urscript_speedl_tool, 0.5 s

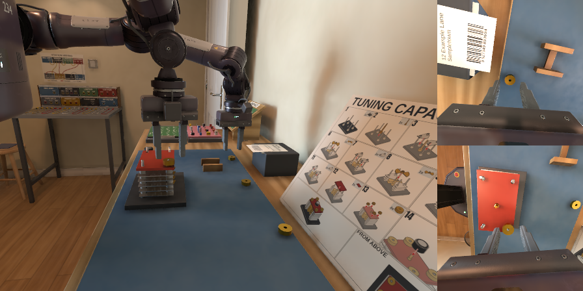R -99 168 501, 0 100 1, 93 -1 36, 41. L 57 237 786, 0 100 -1, -96 0 -29, 40. Base. Camera 1148, 1 29 96, 100 -4 0

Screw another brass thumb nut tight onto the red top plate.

speedl(in_tool([0.007, 0.090, -0.001, 0.01, 0.00, -1.63]), a=5) # right
rq_move(161) # right
speedl(in_tool([0.000, 0.000, 0.001, 0.00, 0.00, 0.00]), a=5) # left
rq_move(163) # left
set_base([0.000, 0.000, 0.000])
